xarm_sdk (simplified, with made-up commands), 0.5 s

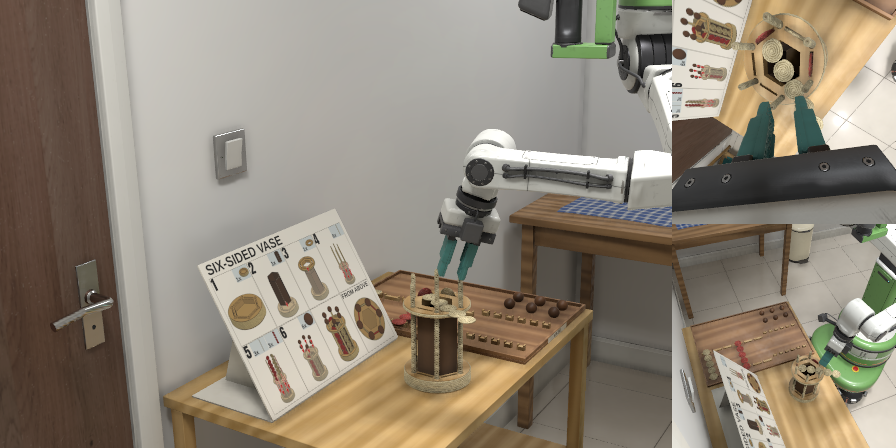R 594 343 235, 31 -2 -95, -82 -51 -26, 26. Base. Camera 29 1780 774, 47 -84 -28, -88 -48 -3
arm.set_servo_cartesian([594.5, 342.6, 235.1, -164.6, -10.0, -60.9])
arm.set_gripper_position(234)
base.move(0.0, 0.0, 0.0)

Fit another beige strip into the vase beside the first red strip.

arm.set_servo_cartesian([571.1, 360.1, 230.9, -150.4, -12.9, -80.1])
arm.set_gripper_position(165)
base.move(0.0, 0.2, 0.0)
